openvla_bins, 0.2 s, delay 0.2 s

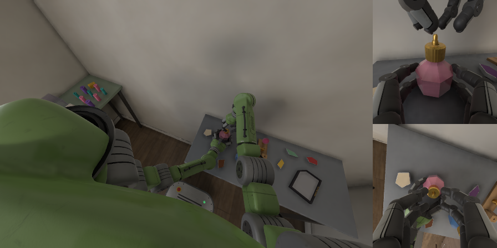R 271 26 790, 1 51 86, 100 7 -5, 24, tips 18 -20 147, 18 20 147, -18 20 147, -18 -20 147. L 267 78 872, 57 -56 60, 81 50 -31, 61, tips 19 38 146, 18 -38 147, -18 -39 147, -18 37 146. Base. Camera 816, 0 -52 -85

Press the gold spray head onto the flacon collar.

160 142 127 147 140 134 48 128 128 128 128 128 128 128 128 128 128 128 128 128 128 128 128 128 128 93 128 128 128 128 128 128 128 128 128 128 128 128 128 128 128
